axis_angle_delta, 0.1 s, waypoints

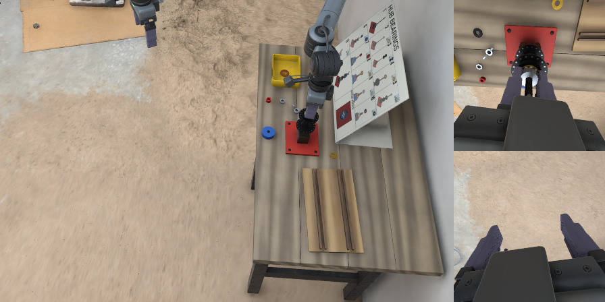R 578 -93 1096, 0 0 -100, 36 93 0, 94. L 361 406 978, -1 0 -100, 84 54 0, 25. Base. Camera 1227 814 2153, -41 -35 -84, -70 72 5

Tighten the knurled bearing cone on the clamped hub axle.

right position: 0.1 0.0 -0.1; rotation: 0.45 0.48 -0.75 0.5
left position: 0.0 0.0 0.0; rotation: -0.01 0.00 -1.00 26.1; gripper: 0.0
base: 0.0 0.0 0.0
